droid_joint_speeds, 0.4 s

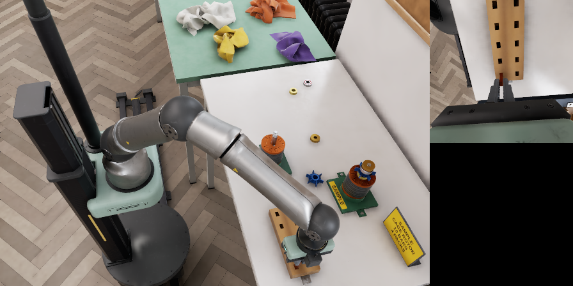R joints 46 39 -1 74 1 67 43, 458 -449 86, 0 0 -100, 100 -2 0, 7. Torso joints 440. Base. Camera 176 -701 976, 14 60 -79, 97 -23 0

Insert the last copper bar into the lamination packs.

[0.04, -0.08, 0.07, -0.12, -0.05, 0.20, 0.04, 1.00, 0.000, 0.000, 0.000, 0.000]
